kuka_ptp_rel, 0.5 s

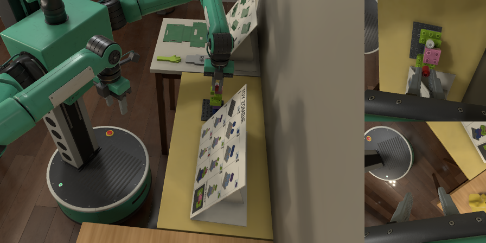R joints 120 43 -90 124 -61 94 -1, 408 -144 330, 0 1 -100, 99 -11 0, 51. L joints 104 50 -103 106 -82 84 -10, 571 251 170, 1 -1 -100, 91 42 0, 15. Torso joints 549. Camera 945 -644 1061, -34 56 -75, 86 51 0

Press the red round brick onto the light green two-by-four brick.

L: PTP_REL {A1 -1.20, A2 -0.17, A3 -0.38, A4 0.00, A5 -1.07, A6 -1.09, A7 0.22}
L: GRIP(0.0)
